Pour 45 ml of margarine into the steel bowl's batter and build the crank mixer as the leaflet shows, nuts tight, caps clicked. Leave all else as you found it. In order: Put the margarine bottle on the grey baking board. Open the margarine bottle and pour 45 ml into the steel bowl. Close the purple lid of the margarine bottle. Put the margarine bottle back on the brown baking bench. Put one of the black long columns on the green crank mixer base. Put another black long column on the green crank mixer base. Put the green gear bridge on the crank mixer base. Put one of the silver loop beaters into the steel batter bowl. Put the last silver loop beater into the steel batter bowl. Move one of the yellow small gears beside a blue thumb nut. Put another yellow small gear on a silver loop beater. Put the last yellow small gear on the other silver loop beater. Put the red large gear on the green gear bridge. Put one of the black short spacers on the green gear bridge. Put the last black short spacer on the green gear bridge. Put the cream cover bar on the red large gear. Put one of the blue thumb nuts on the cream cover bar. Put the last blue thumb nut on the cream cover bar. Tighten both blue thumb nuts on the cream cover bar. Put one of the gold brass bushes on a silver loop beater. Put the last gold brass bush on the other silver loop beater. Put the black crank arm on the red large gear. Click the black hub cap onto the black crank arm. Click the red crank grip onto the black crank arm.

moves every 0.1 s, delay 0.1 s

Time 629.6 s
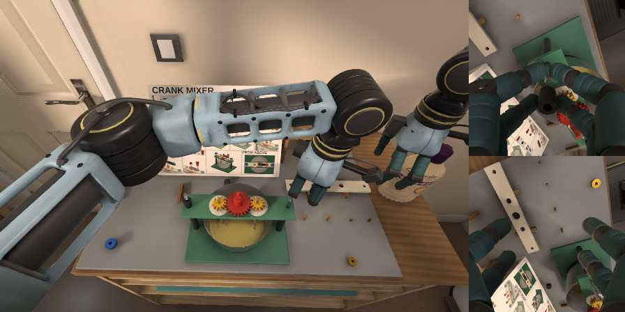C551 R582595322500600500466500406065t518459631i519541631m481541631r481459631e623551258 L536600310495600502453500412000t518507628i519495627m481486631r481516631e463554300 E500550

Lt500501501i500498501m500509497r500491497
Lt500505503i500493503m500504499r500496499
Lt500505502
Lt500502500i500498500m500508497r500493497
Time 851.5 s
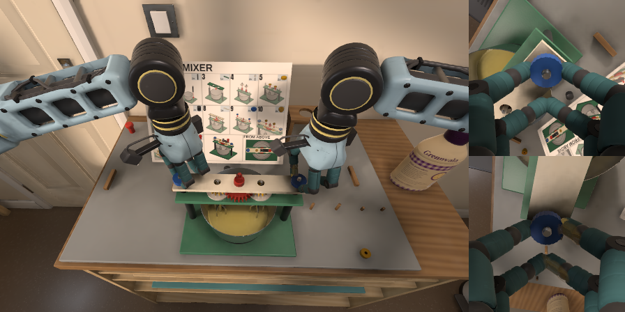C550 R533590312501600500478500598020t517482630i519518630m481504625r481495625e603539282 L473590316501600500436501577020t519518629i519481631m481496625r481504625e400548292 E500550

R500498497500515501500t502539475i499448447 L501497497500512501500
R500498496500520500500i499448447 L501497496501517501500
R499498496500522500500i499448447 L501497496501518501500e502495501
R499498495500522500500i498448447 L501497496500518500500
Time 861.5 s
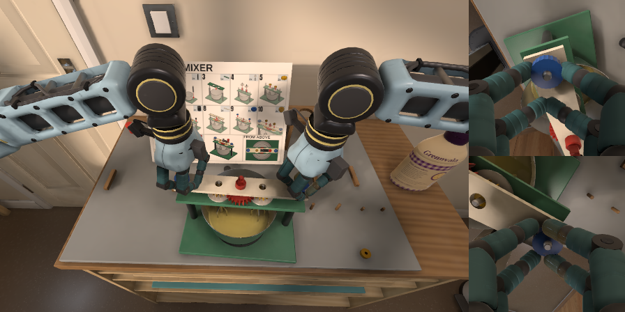C550 R529590308499600500590501543014t518478631i519508627m481509627r481479631e602536283 L474590311501600500539500592020t519518630i519482631m481496625r481504625e401549293 E500550

Ri500535502m500533503
Rt500498500i500523501m500515501
Ri500501501m500499501
R499500498i500492501m500492501
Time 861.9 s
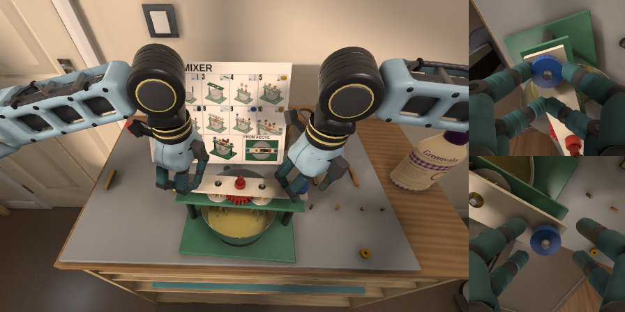C550 R530590308499600500590501543050t518472631i519538630m481536630r481472631e602536282 L473590311501600500539500592020t519518630i519482631m481496625r481504625e400549293 E500550

R502500498500499499500i500490501
R502501498
R501500498m500498500
R500491498
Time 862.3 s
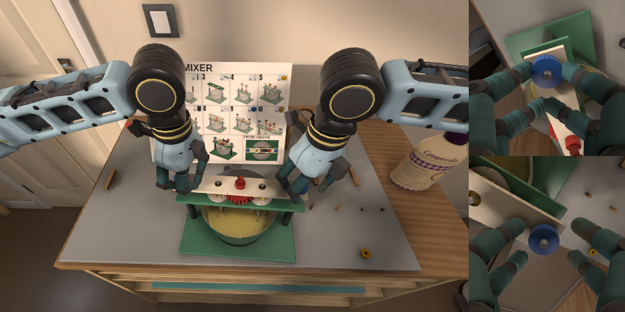C550 R531590308500600500590500544041t518472631i519529631m481529631r481472631e603536282 L474590311501600500539500592020t519518630i519482631m481496625r481504625e400549292 E500550

R500476498
R504471499500495500500
R510477501499488500500 L499498498
R516486503499482500500
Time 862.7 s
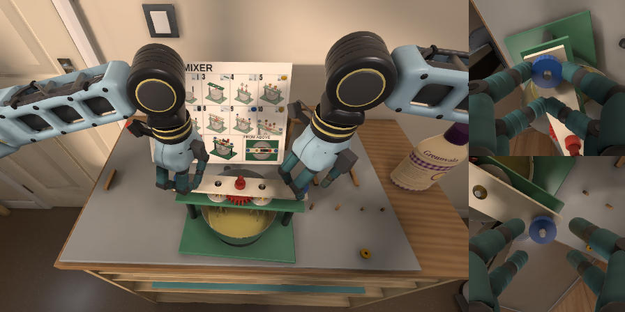C550 R532582308500600500587500549040t518472631i519528631m481528631r481472631e604534280 L474590311501600500539500592020t519518630i519482631m481496625r481504625e400549292 E500550

R518492504500479499500
R519495503500478499500
R518497503500478499500
R518497503500478500500
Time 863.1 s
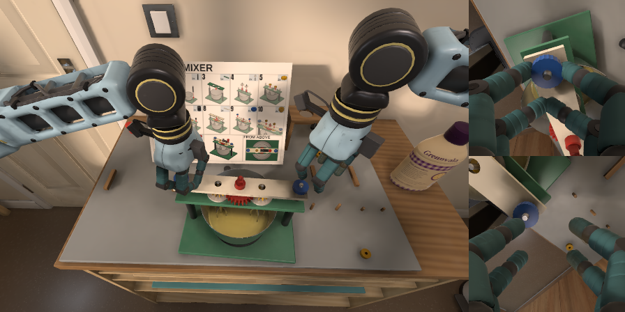C550 R538580309500600499573500568040t518472631i519528631m481528631r481472631e607535277 L474590311501600500539500592020t519518630i519482631m481496625r481504625e400549292 E500550

R519496503500478500500
R519496503501478500500
R519496503501479500500
R518496503500479499500e507502491
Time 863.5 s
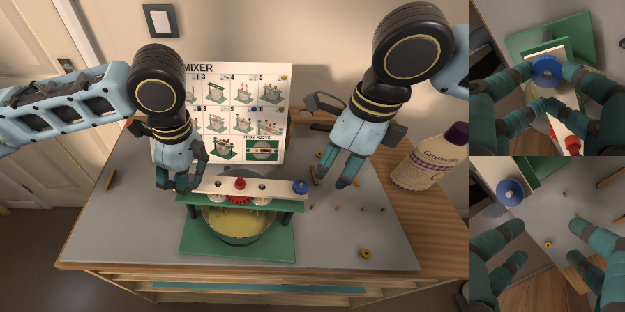C550 R545579311500600500552500586040t518472631i519528631m481528631r481472631e611537273 L474590311500600500539500592020t519518630i519482631m481496625r481504625e400549292 E500550

R518496503500479499500e506500491
R518496503500478499500
R519497503500478500500
R519497503500478500500
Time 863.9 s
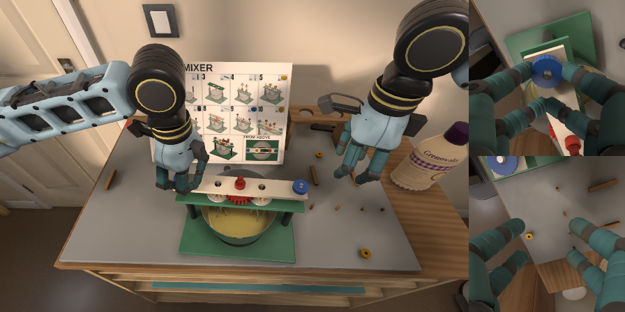C550 R553578313500600500524500597040t518472631i519528631m481528631r481472631e614538269 L474590311500600500539500592020t519518630i519482631m481496625r481504625e400549292 E500550

R519496503500478500500
R518496503500478500500
R518496503500478499500
R518497503500479499500
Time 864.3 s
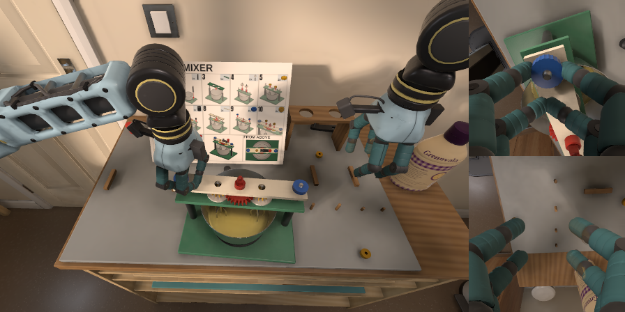C550 R560577314500600500496500600040t518472631i519528631m481528631r481472631e616540265 L474590311500600500539500592020t519518630i519482631m481496625r481504625e400549292 E500550

R519496503501479499500
R519496503501478500500
R518496503500478500500
R518496503500478500500
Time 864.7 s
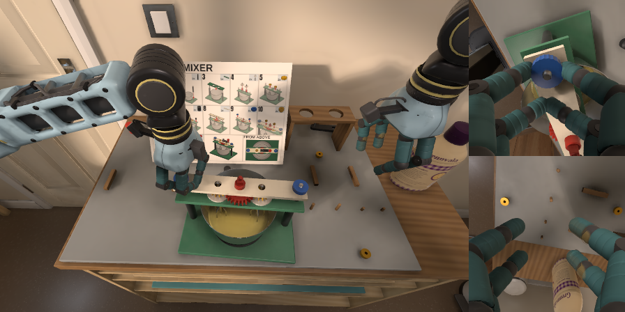C550 R567576316500600500470500595040t518472631i519528631m481528631r481472631e618541262 L474590311500600500539500592020t519518630i519482631m481496625r481504625e400549292 E500550

R518497503500478499500
R519497503500478499500
R519496503500479499500
R518496503500479500500
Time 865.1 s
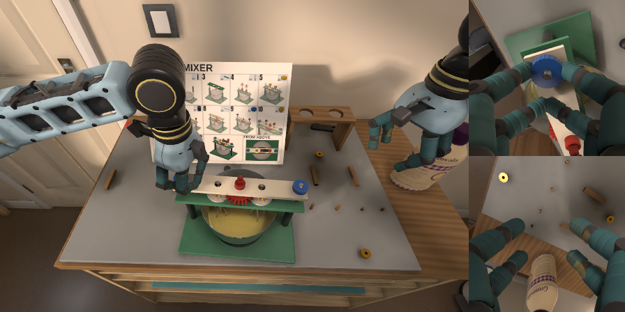C550 R574575318500600500445500584040t518472631i519528631m481528631r481472631e619542260 L474590311500600500539500592020t519518630i519482631m481496625r481504625e400549293 E500550

R518496503500479500500
R516497503500481500500
R513497502501485500500
R508498501501490499500
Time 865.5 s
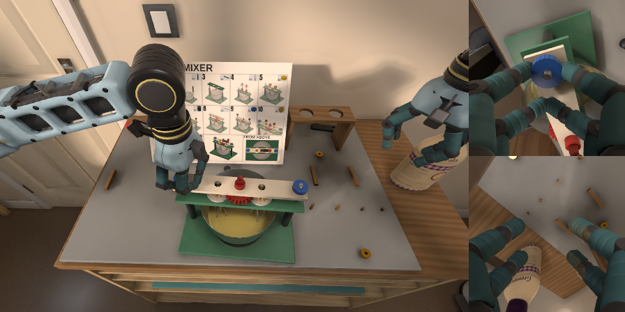C550 R579574319500600500428500570040t518472631i519528631m481528631r481472631e619542258 L474590311500600500539500592020t519518630i519482631m481496625r481504625e400549293 E500550

hold
hold
R499499498500500500500
hold
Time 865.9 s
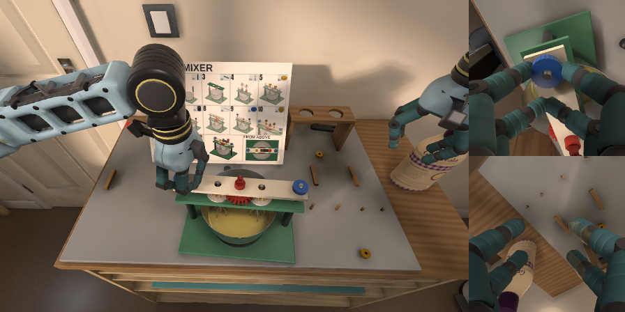C550 R581573320501600500424500565040t518472631i519528631m481528631r481472631e619543258 L473590311500600500539500592020t519518630i519482631m481496625r481504625e400549293 E500550

hold
hold
Lt499461475i501552445r500462462
Li501552445
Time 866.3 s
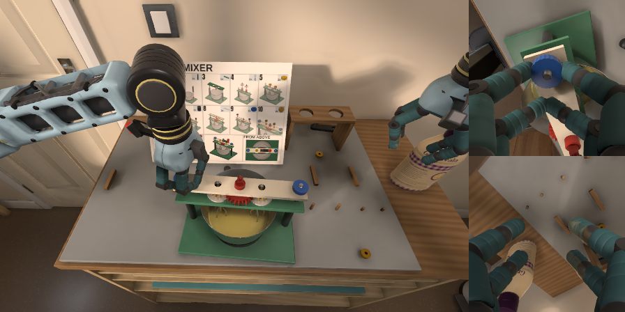C550 R581573320500600500424500565040t518472631i519528631m481528631r481472631e620543258 L474590311500600500539500592020t519518630i519482631m481496625r481504625e400549293 E500550

Li501552445
Li501552445
Li501552445
Li501552444r500462461
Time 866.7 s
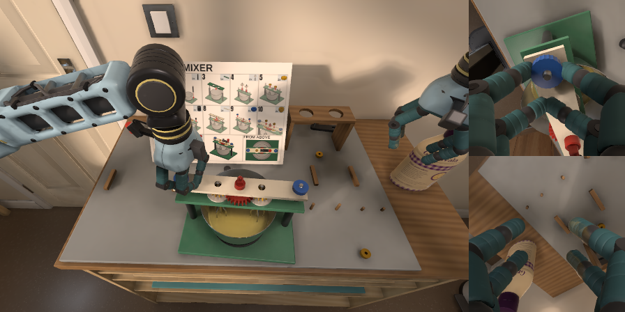C550 R581573319500600500424500565040t518472631i519528631m481528631r481472631e620543258 L474590311500600500539500592020t519518630i519482631m481496625r481504625e400549293 E500550

Li501552444
Li501552445
Li501552445
Li501552445
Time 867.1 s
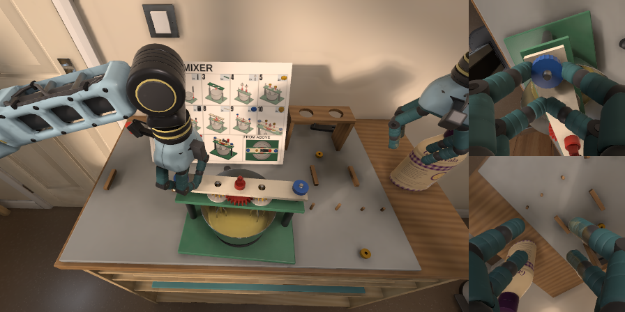C550 R581573319500600500424500565040t518472631i519528631m481528631r481472631e620543258 L474590311500600500539500592020t519518630i519482631m481496625r481504625e400549292 E500550

Li501552445
Li501552444
Li501552444
Li501552445
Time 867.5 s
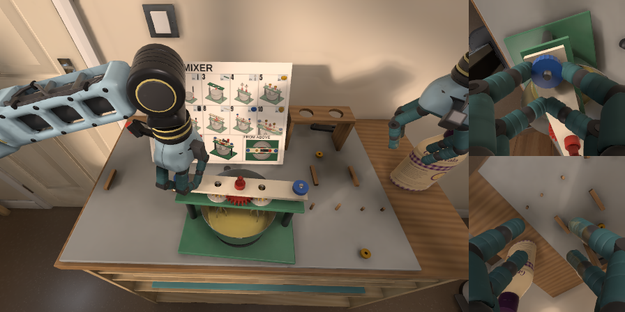C550 R581573319500600500424500565040t518472631i519528631m481528631r481472631e620543258 L474590311500600500539500592020t519518630i519482631m481496625r481504625e400549292 E500550

Li501552445
Li501552444
Li501552444
Li501552444
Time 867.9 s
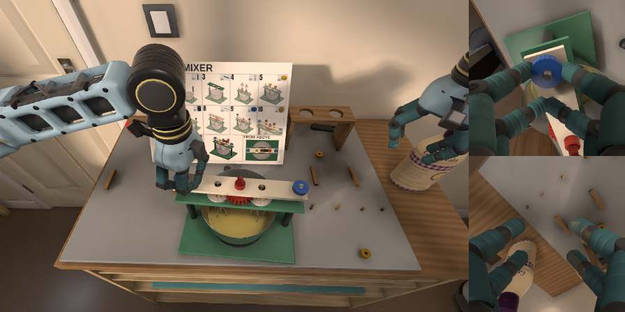C550 R581573319500600500424500565040t518472631i519528631m481528631r481472631e620543258 L474590311500600500539500592020t519518630i519482631m481496625r481504625e400549292 E500550

Li501552444
Li501552444
Li501552444
Li501552444
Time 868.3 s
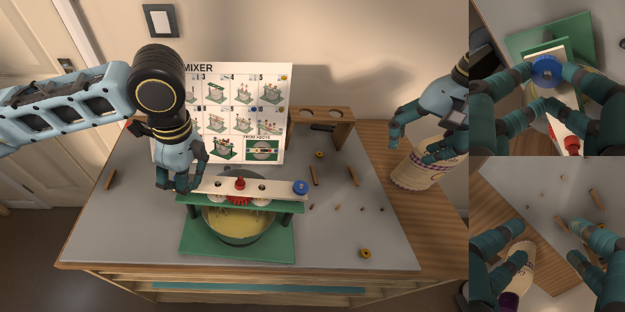C550 R581573319500600500424500565040t518472631i519528631m481528631r481472631e620543258 L474590311500600500539500592020t519518630i519482631m481496625r481504625e400549292 E500550

Li501552444
Li501552444
Li501552444
Li501552444
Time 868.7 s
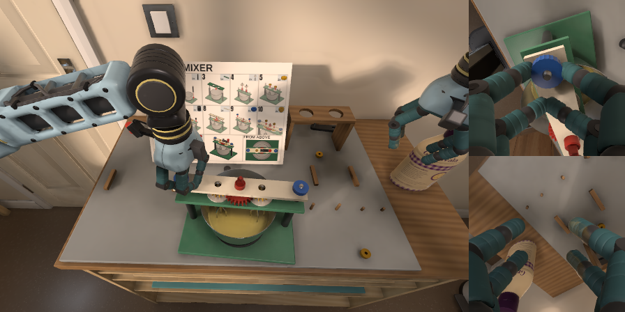C550 R581573319500600500424500565040t518472631i519528631m481528631r481472631e620543258 L474590311500600500539500592020t519518630i519482631m481496625r481504625e400549292 E500550

Li501552444
Li501552444
Li501552444
Li501552444
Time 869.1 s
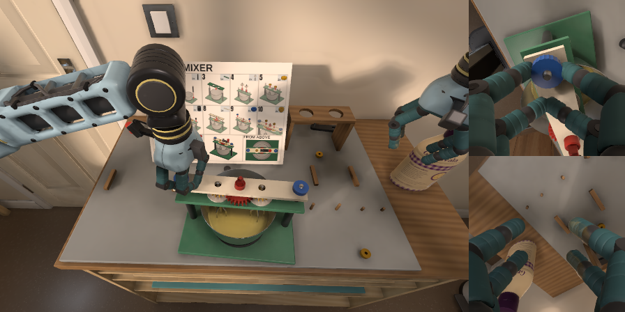C550 R581573319500600500424500565040t518472631i519528631m481528631r481472631e620543258 L474590311500600500539500592020t519518630i519482631m481496625r481504625e400549292 E500550

Li501552444
Li501552444
Li501552444
Li501552444
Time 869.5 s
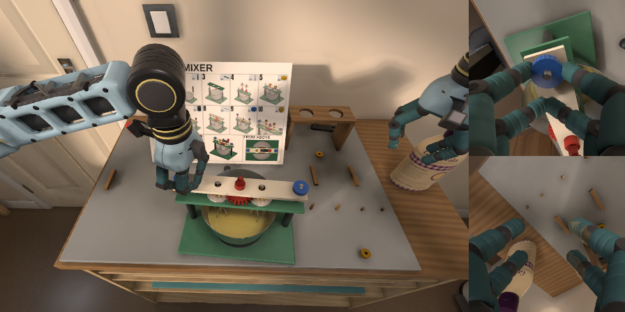C550 R581573319500600500424500565040t518472631i519528631m481528631r481472631e620543258 L474590311500600500539500592020t519518630i519482631m481496625r481504625e400549292 E500550

Li501552444
Li501552444
Li501552444
Li501552444
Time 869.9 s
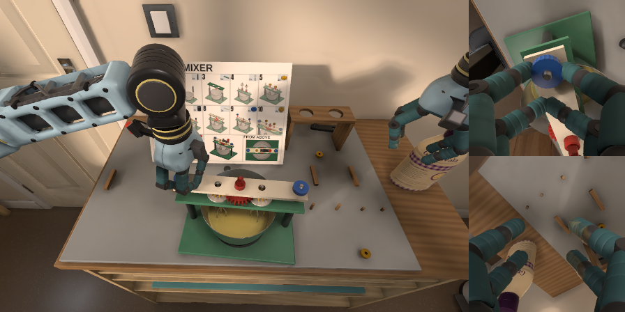C550 R581573319500600500424500565040t518472631i519528631m481528631r481472631e620543258 L474590311500600500539500592020t519518630i519482631m481496625r481504625e400549292 E500550

Li501552444
Li501552444
Li501552444
Li501552444
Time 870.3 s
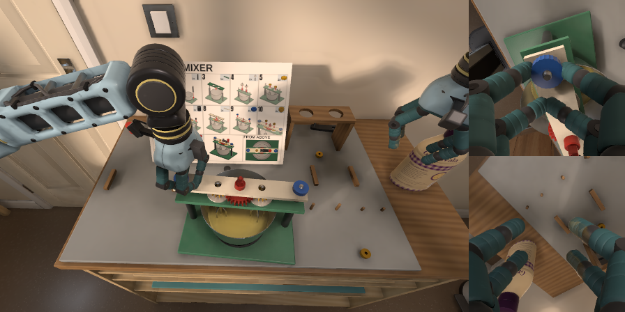C550 R581573319500600500424500565040t518472631i519528631m481528631r481472631e620543258 L474590311500600500539500592020t519518630i519482631m481496625r481504625e400549292 E500550

Li501552444
Li501552444
Li501552444
Li501552444
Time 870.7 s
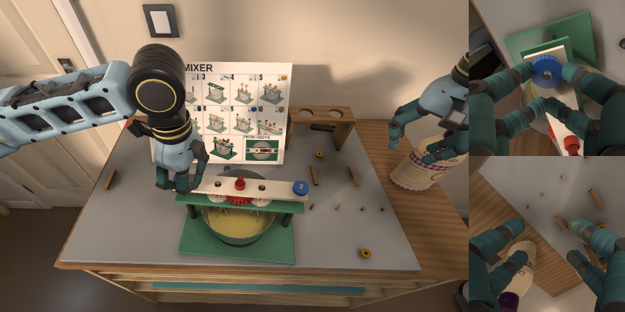C550 R581573319500600500424500565040t518472631i519528631m481528631r481472631e620543258 L474590311500600500539500592020t519518630i519482631m481496625r481504625e400549292 E500550

Li501552444
Li501552444
Li501552444
Li501552444
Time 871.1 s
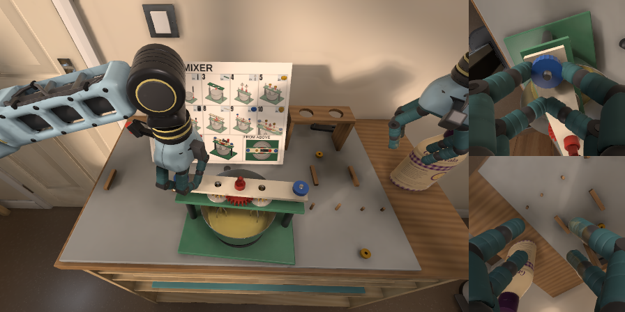C550 R581573319500600500424500565040t518472631i519528631m481528631r481472631e620543258 L474590311500600500539500592020t519518630i519482631m481496625r481504625e400549293 E500550

Li501552444
Li501552444
Li501552444
Li501552444
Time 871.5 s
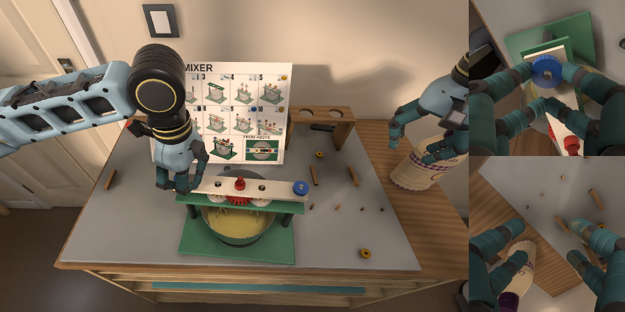C550 R581573319500600500424500565040t518472631i519528631m481528631r481472631e620543258 L474590311500600500539500592020t519518630i519482631m481496625r481504625e400549293 E500550

Li501552444
Li501552444
Li501552444
Li501552444
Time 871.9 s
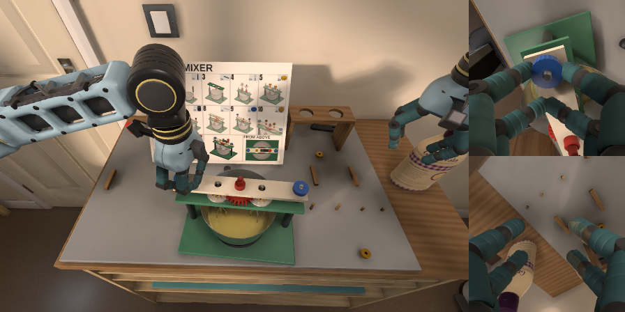C550 R581573319500600500424500565040t518472631i519528631m481528631r481472631e620543258 L474590311500600500539500592020t519518630i519482631m481496625r481504625e400549293 E500550

Li501552444
Li501552444
Li501552444
Li501552444
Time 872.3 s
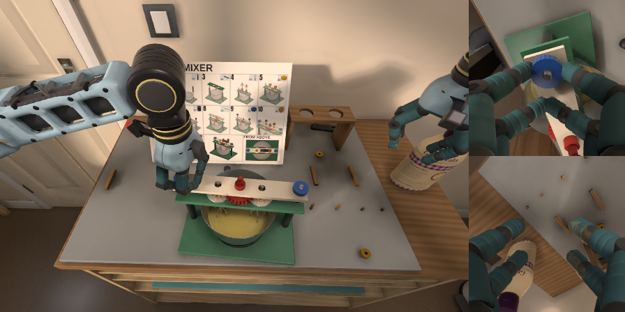C550 R581573319500600500424500565040t518472631i519528631m481528631r481472631e620543258 L474590311500600500539500592020t519518630i519482631m481496625r481504625e400549293 E500550

Li501552444
Li501552444
Li501552444
Li501552444
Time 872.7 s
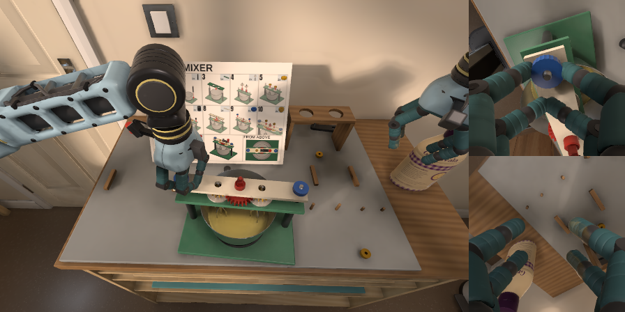C550 R581573319500600500424500565040t518472631i519528631m481528631r481472631e620543258 L474590311500600500539500592020t519518630i519482631m481496625r481504625e400549293 E500550

Li501552444
Li501552444
hold
hold
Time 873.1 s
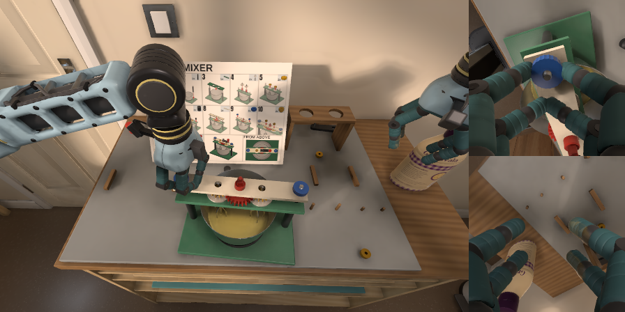C550 R581573319500600500424500565040t518472631i519528631m481528631r481472631e620543258 L474590311500600500539500592020t519518630i519482631m481496625r481504625e400549293 E500550

hold
hold
hold
hold
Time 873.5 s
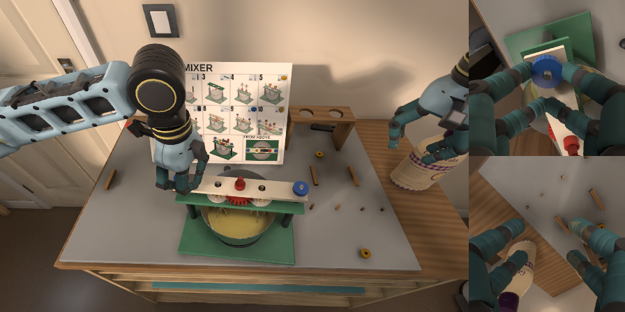C550 R581573319500600500424500565040t518472631i519528631m481528631r481472631e620543258 L474590311500600500539500592020t519518630i519482631m481496625r481504625e400549293 E500550

hold
hold
hold
hold
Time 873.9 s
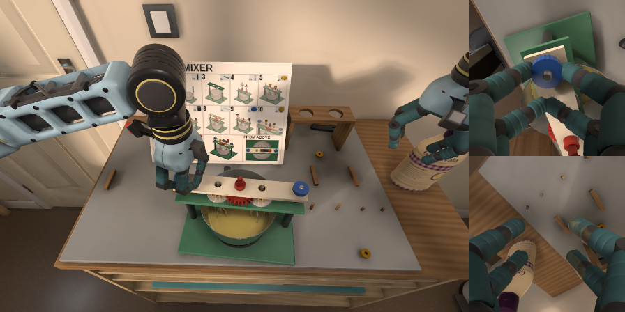C550 R581573319500600500424500565040t518472631i519528631m481528631r481472631e620543258 L474590311500600500539500592020t519518630i519482631m481496625r481504625e400549293 E500550

hold
hold
hold
hold
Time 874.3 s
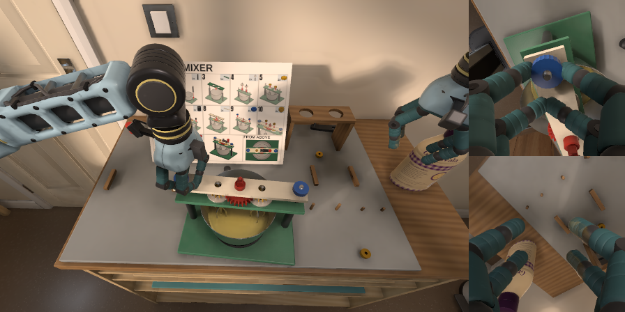C550 R581573319500600500424500565040t518472631i519528631m481528631r481472631e620543258 L474590311500600500539500592020t519518630i519482631m481496625r481504625e400549293 E500550

hold
hold
hold
hold
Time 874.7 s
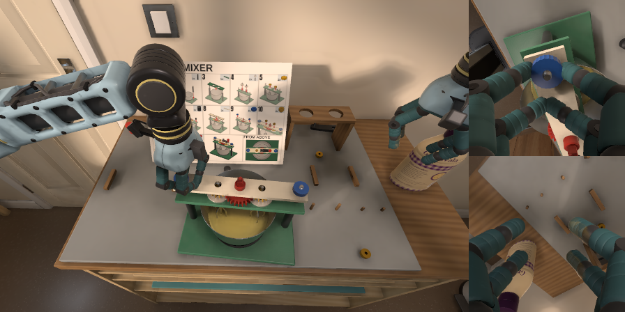C550 R581573319500600500424500565040t518472631i519528631m481528631r481472631e620543258 L474590311500600500539500592020t519518630i519482631m481496625r481504625e400549293 E500550

hold
hold
hold
hold
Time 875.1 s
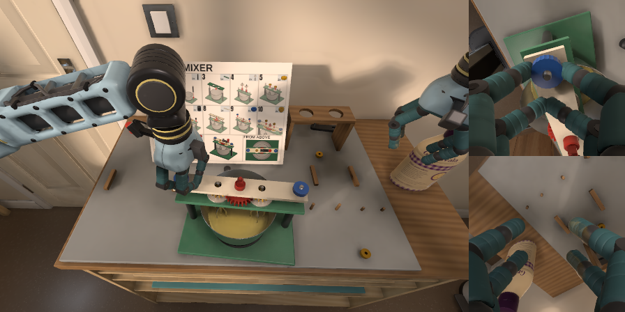C550 R581573320500600500424500565040t518472631i519528631m481528631r481472631e620543258 L474590311500600500539500592020t519518630i519482631m481496625r481504625e400549293 E500550

hold
hold
hold
hold
